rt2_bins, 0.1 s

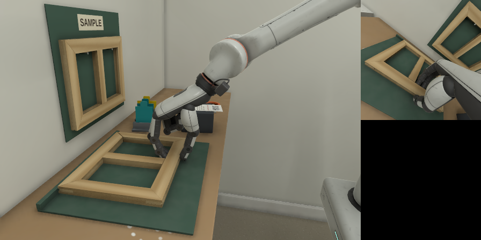R 599 76 827, -1 1 -100, 99 13 -1, 28, tips 22 41 176, 34 91 177, 9 91 178, -14 61 80, -31 59 72. Base. Camera 399 649 1148, 29 -89 -35, -95 -31 2

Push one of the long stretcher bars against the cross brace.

0 129 128 128 128 128 128 230 127 126 129 128 129 128 128 129 128 128 128 128 128 128 128 128 128 128
